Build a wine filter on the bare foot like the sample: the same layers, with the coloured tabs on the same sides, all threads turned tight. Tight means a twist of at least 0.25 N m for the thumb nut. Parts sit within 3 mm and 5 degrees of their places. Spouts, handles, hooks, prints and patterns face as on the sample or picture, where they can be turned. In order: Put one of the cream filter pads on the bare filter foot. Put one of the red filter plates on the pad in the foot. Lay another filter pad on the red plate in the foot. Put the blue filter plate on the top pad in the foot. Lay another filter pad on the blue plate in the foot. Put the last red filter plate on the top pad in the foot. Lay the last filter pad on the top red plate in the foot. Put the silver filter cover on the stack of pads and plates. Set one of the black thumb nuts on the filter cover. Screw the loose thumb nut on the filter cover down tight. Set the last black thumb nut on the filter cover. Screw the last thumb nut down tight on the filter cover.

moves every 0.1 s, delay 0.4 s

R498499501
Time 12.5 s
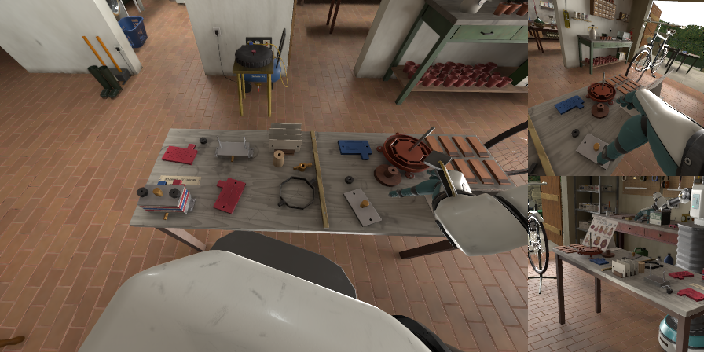C558 R593599310495587549590483540096t515488623i521606624m504606625r487607622l472604602e617575211 E519558

hold
Ri501500500r500489501l500498501
Ri502500500m501500500r500458494l502476507
Rm502500500r502437467l506446496
Rm502500500r503452448l507440467
Ri501500500l504464455
Rl501491467
Rl500501488
Rr500500495l501500495
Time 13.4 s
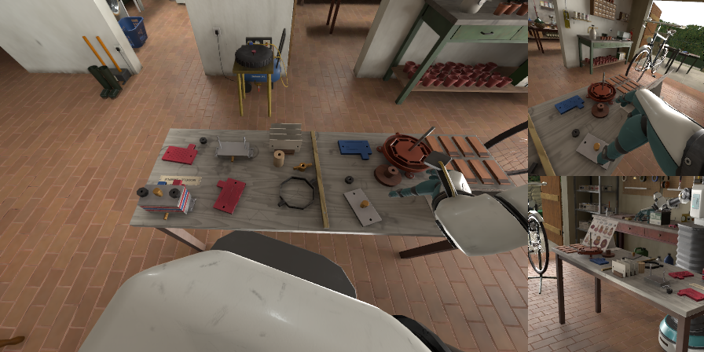C558 R593599310495587549590483540096t515488623i523605624m505606625r488560612l475574609e617575211 E519558

Rl501501496 B500500502
Rr500500498l501500498 B500501509
Rr500500499l500501499 B500501518
B500502527
B500502536
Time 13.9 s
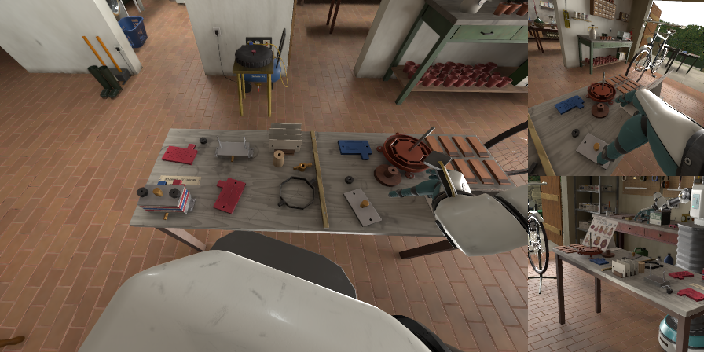C558 R593599310495587549590483540096t515488623i524605624m506606625r490540569l479538562e617575211 E519558

B500503545
B501503552
B501504559
B500504567
B500505572
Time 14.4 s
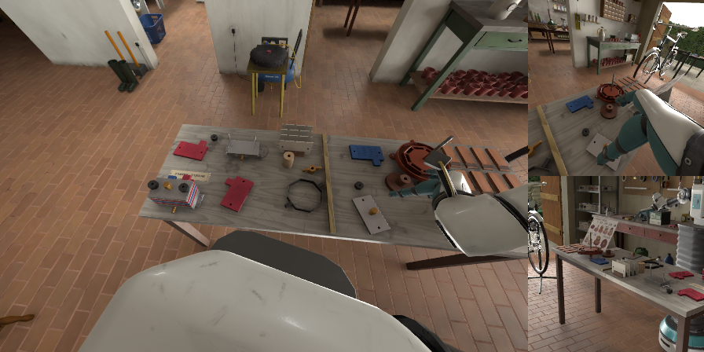C558 R593599310495587549590483540096t515488623i524605624m506606625r490540566l479539560e617575210 E519558

B500505577
B500505580
B500505585
B500505587
B501506588
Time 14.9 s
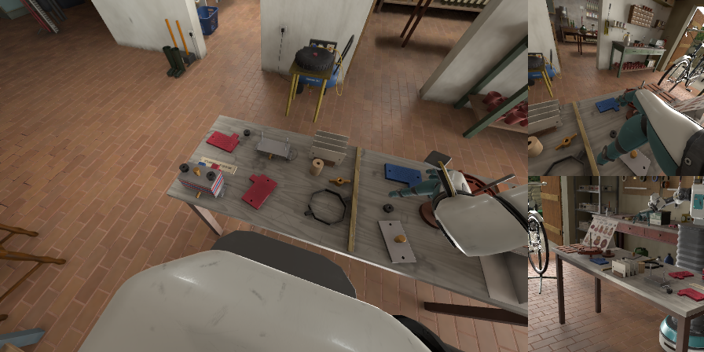C558 R593599310495587549590483540096t515488623i524605624m506606625r490540566l479539560e617575211 E519558

B500506589
B500505586
B500505585
B501505582
B500505578
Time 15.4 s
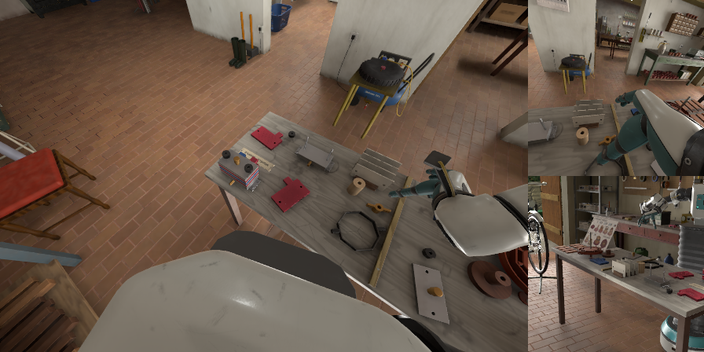C558 R593599310495587549590483540096t515488623i524605624m506606625r490540566l479539560e616575208 E519558

B500505573
B500505568
B501504562
B500503554
B500503546
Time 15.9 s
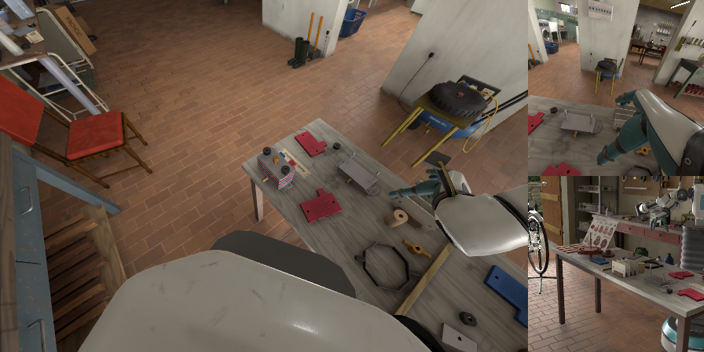C559 R593599310495587549590483540096t515488623i524605624m506606625r490540566l479539560e616575208 E519558

B500503539
B500502530
R498498501 B500501520
B500500511
hold
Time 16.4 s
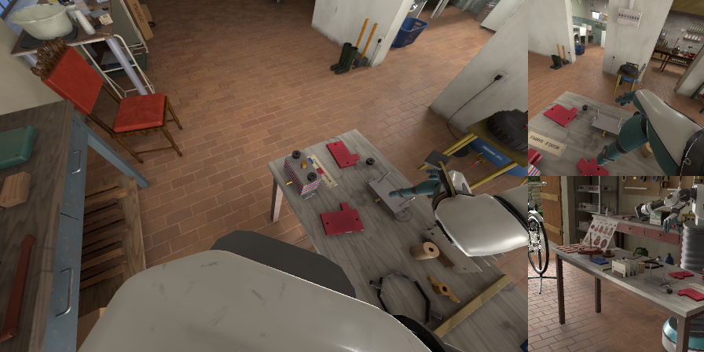C558 R593599310495587549590483540096t515488623i524605624m506606625r490540566l479539560e617575209 E519558

hold
hold
hold
hold
hold
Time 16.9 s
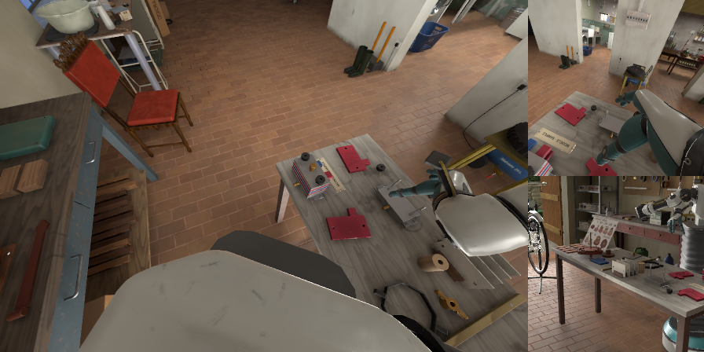C558 R593599310495587549590483540096t515488623i524605624m506606625r490540566l479539560e617575211 E519558

E498500
E484498
E458494
E425489
E391485
E365481
E349479
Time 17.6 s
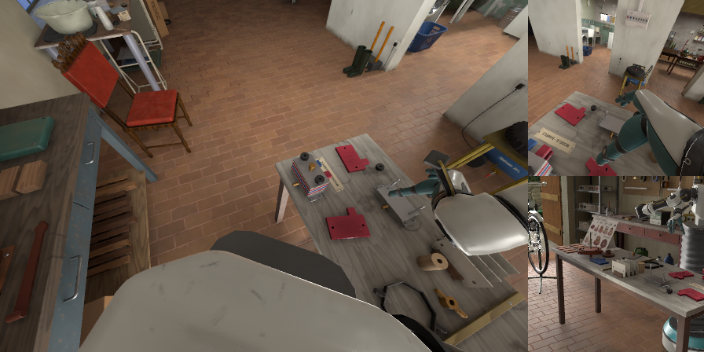C558 R593599310494587549590483540096t515488623i524605624m506606625r490540566l479539560e617575212 E518558

E346478
E354479
E374482
E406487
E442492
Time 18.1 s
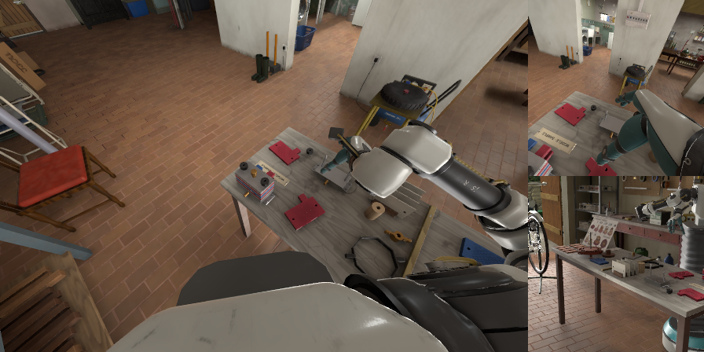C554 R541600347470587539556483581096t515488623i524605624m506606625r490540566l479539560e613576276 E487554

hold
hold
hold
hold
hold
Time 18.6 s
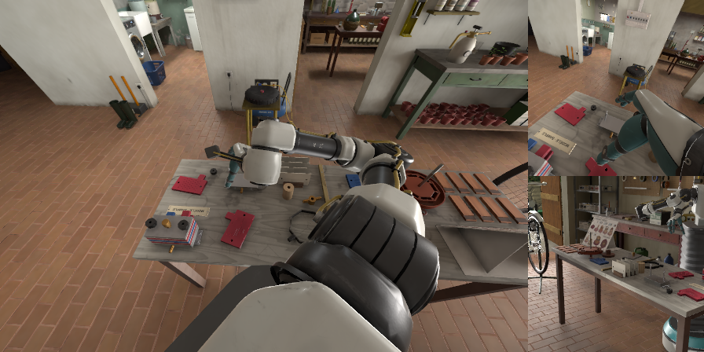C549 R468602350453587514499483599096t515488623i524605624m506606625r490540566l479539560e568577333 E452549

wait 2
R497499499499500501500
R495500498498500502500
R491500497496500505500
R487501495493500508500
R483501493490500511500
R479501492486500514500
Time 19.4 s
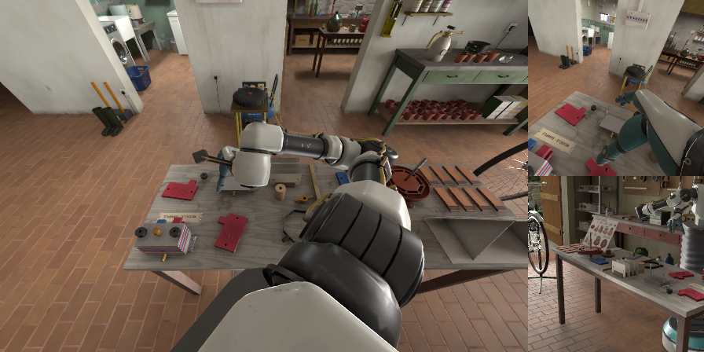C549 R464602349452587512495483598096t515488623i524605624m506606625r490540566l479539560e564577336 E450549

R475499492483501517500
R472497492481502520500
R469495492478502523500
R468492492475503525500
R468488494472504528500
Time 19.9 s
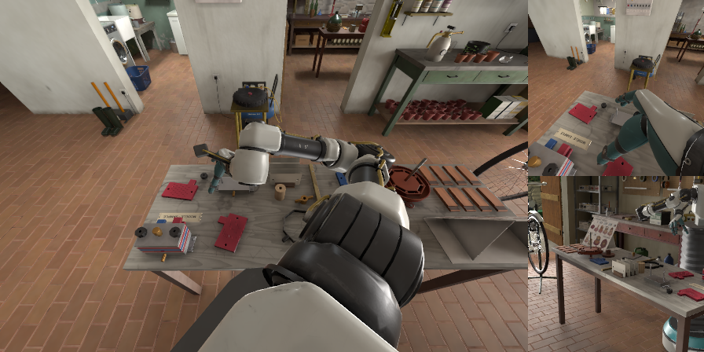C549 R458602347441581502497496600096t515488623i524605624m506606625r490540566l479539560e564580335 E450549

R468483496469505530500
R470480501467507532500
R473476506464508534500
R478474513462509535500
R483473521460510537500
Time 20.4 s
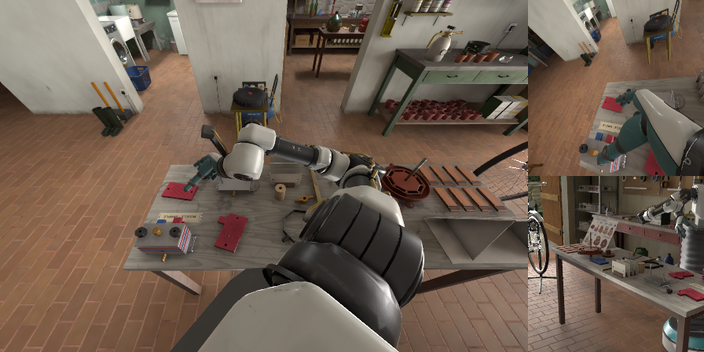C549 R443599343415549480496531595096t515488623i524605624m506606625r490540566l479539560e561589332 E450549

R489473529459512538500
R496476536458513539500
R504480542459513539500
R512486548458514540500
R519494553459516540500
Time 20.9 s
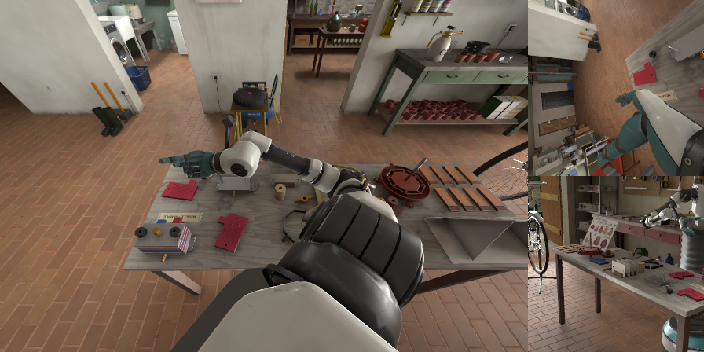C549 R432587346402492480480570569096t515488623i524605624m506606625r490540566l479539560e557599327 E450549

R526504555460517540500
R532513554462518540500
R537522551464518539500
R541530546467519538500
R543538541470520536500
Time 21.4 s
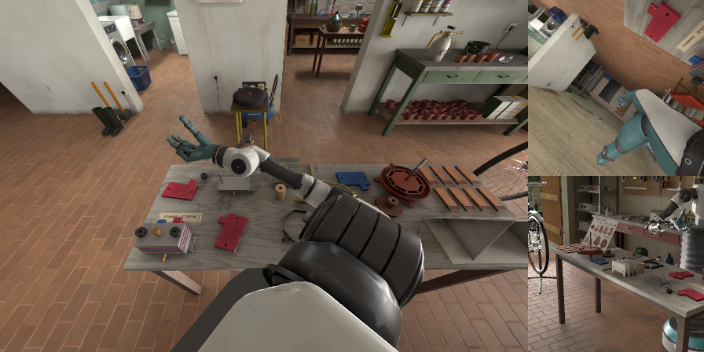C549 R435576370433433532436574520096t515488623i524605624m506606625r490540566l479539560e551609319 E450549

R545544535473520533500
R544548528476520531500
R543549520478520529500
R540549513481520526500
R536546508484519522500
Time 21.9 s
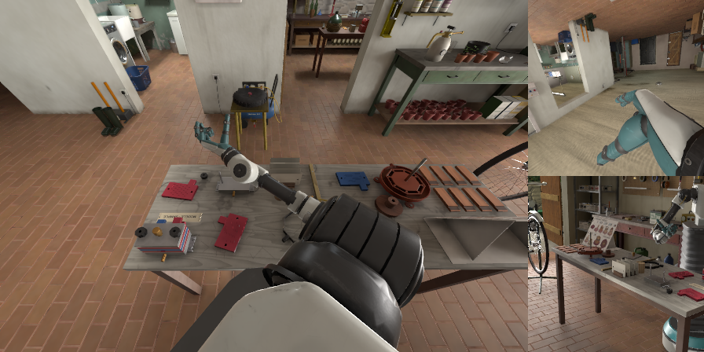C549 R453586394487440579407535511096t515488623i524605624m506606625r490540566l479539560e546617311 E450549

R531542503487517519500
R527537500489515516500
R522531498491513513500
R518525497493511510500
R512517496495508507500
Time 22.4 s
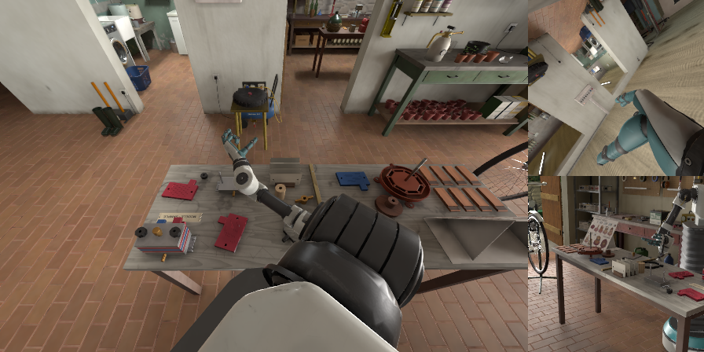C549 R475610406535478591407497536096t515488623i524605624m506606625r490540566l479539560e541623303 E450549

R507511497497505504500
R503504498499502502500
hold
hold
hold
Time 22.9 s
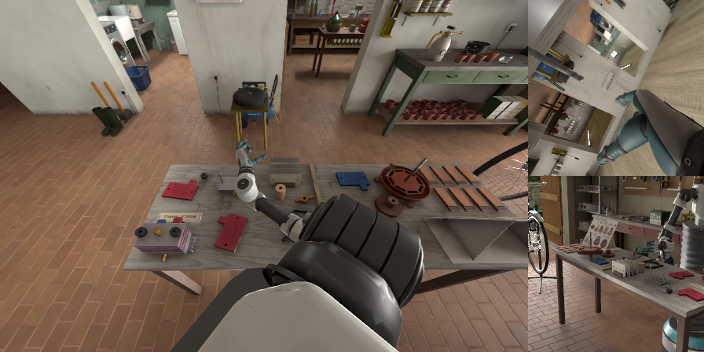C549 R488628406558503582420484557096t515488623i524605624m506606625r490540566l479539560e538625299 E450549

hold
hold
R499497499
R498496498
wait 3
R506501504498504505500t500506501i500491501m500493500
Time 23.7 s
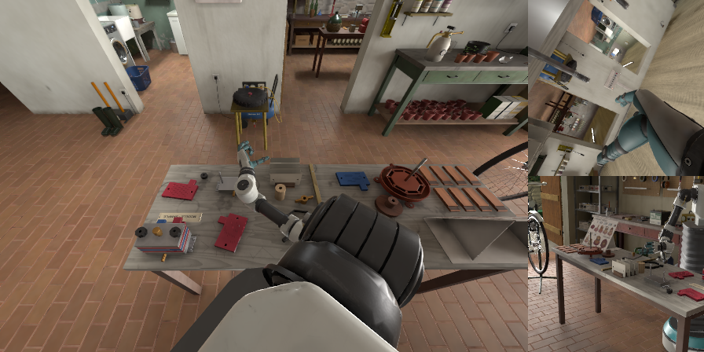C549 R489630406559505581421483559096t515488623i524605624m506606625r490540566l479539560e538625299 E450549

R513503509495509510500t500512501i500485501m500488500
R521506514492515516500t500513501i500487500m500488500
R526509517489518519500t500512500i500489500m500488500
R528511519488521521500t500512500i500488500m500488500
R529511519487522522500t500513500i500488500m500488500
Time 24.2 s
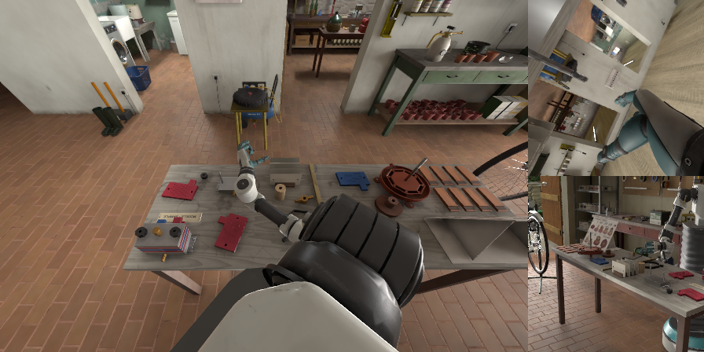C549 R490630406561509579423481561094t515492624i524599625m506602625r490540566l479539560e537625299 E450549

R528511519485522523500t500512500i500488500m500488500
R527511519484521523500t500511500i500488500m500488500
R526514520483521521500t500510500i500488500m500488500
R525516521482520520500t500509500i500495500m500488500
R520517518483518518500t500510500i500495500m500495500
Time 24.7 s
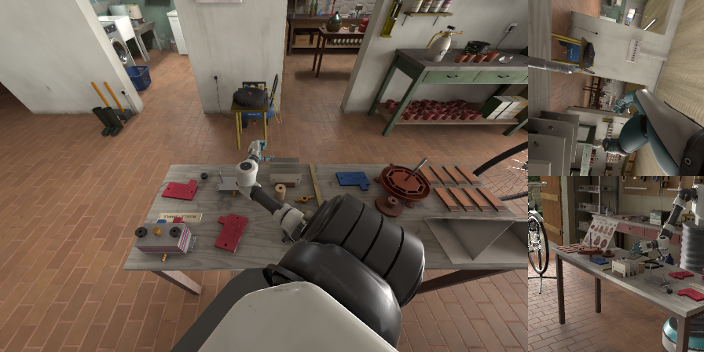C549 R502636413573538557449475582056t515510624i524580625m506584625r490540566l479539560e532623306 E450549

R514517513484515516500t500504500m500495500
R507514507487511512500t500504500i500497500
R503508503491508509500t500504499i500497499m500497499
R501503500496505505500t501514496i499492498m500493497r500501498l500500498
Rt500501500i500501500m501500500r500501500l500499500
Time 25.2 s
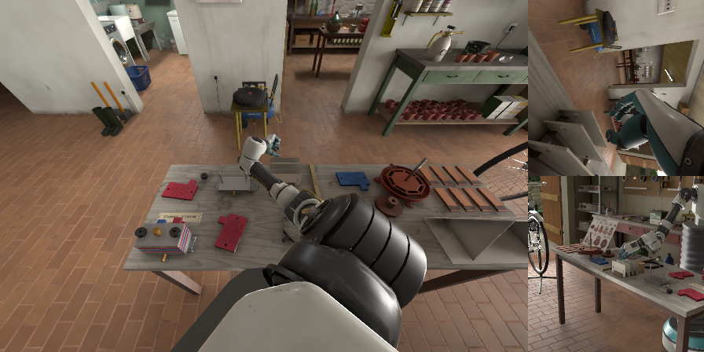C549 R515646422565575514489491599023t515528625i524565626m506566626r490540566l479539560e527614321 E450549

Ri500503501m500502501r500500501l500500501
Rl500500501
hold
hold
hold
